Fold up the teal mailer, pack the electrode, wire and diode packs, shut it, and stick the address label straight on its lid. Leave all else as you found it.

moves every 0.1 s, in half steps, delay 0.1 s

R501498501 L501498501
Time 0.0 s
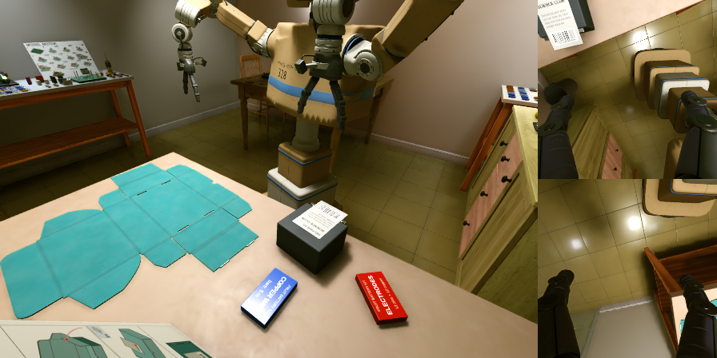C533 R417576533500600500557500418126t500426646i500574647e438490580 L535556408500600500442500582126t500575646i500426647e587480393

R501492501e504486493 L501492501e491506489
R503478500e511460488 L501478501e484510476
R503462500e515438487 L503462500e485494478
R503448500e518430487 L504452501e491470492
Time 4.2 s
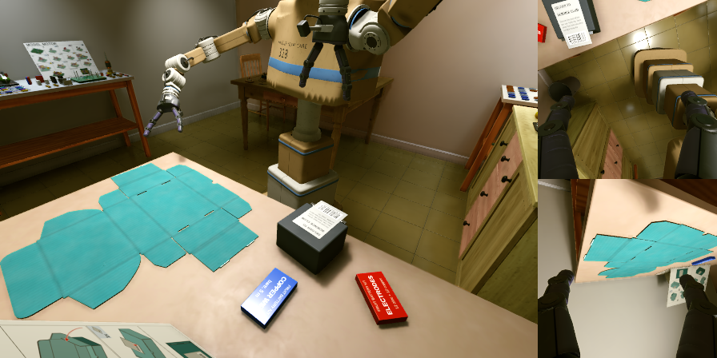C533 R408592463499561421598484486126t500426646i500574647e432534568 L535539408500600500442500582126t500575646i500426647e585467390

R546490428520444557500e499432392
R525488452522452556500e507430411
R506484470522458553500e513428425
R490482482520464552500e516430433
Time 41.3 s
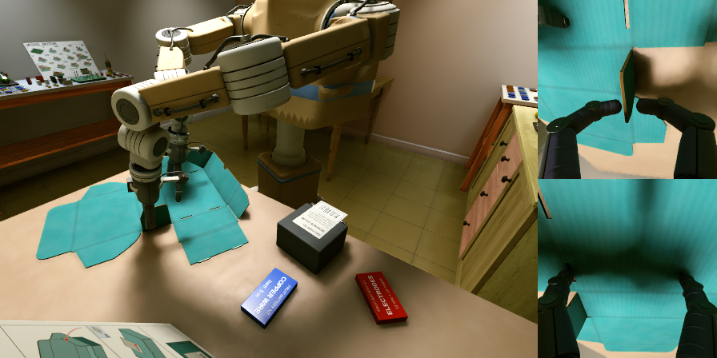C533 R428615414478597488547500412126t500426646i500574647e429524467 L428608366472595515544526414014t500518630i500487631e497521347

L501498501t500496500i500505500
Lt500496500i500505500
Ri500495501 Lt500496500i500505500
Lt500496500i500504500
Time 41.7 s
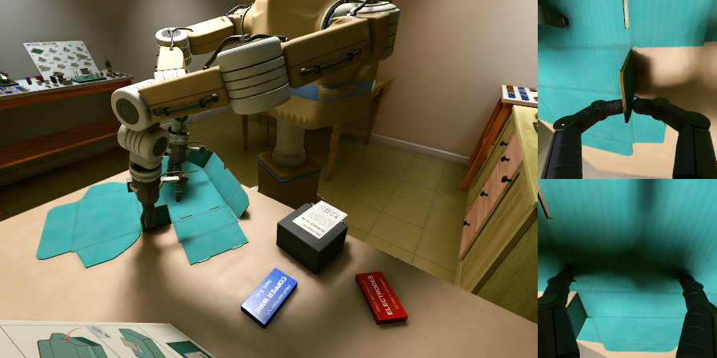C533 R428615414478597488547500412126t500425646i500574647e429524467 L428608366473595514544526414004t500513630i500492631e497521347

Lt500495500
Lt500496497i500507495
Lt500490492i500517487
Rt500506503 Lt500485487i500526477
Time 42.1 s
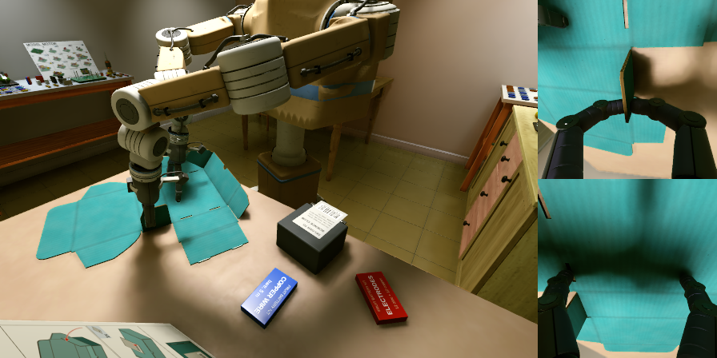C533 R428616414478597488547500412126t500425646i500574646e429524467 L428608366473595515544526414000t500510630i500494631e497521347

Ri500496503 Lt500483486i500526477
Lt500482486i500527477
hold
hold
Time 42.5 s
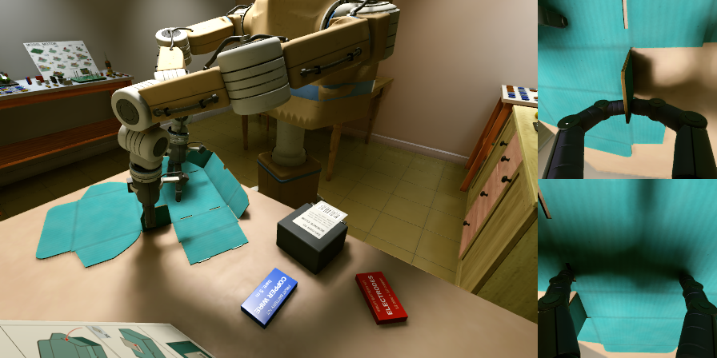C533 R428615414478597488547500412126t500426646i500573647e429524467 L428608366473595514544526414000t500510630i500495630e497521347

L507488510497502500500
Rt500505502 L518476522493502502500e504480490
Ri500497501 L529472533493500502500
L538476536494500500500
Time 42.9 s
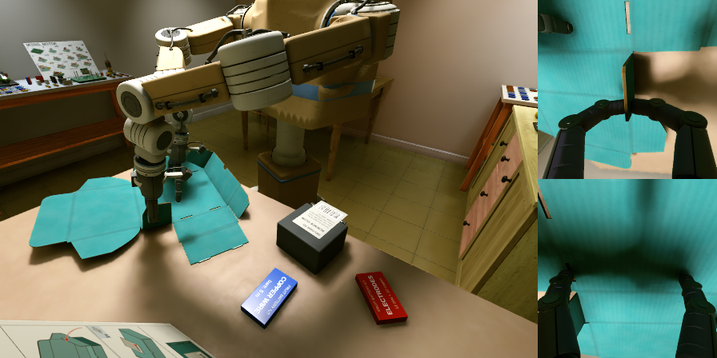C533 R428615414479597488548500412126t500425646i500573648e429524468 L431605368472595511544523413000t500510630i500496631e498519346

Rt500505501i500497500 L544482535494500500500
L545490537494500500500
Rt500505502 L545500540493500499500
L545506540494500497500
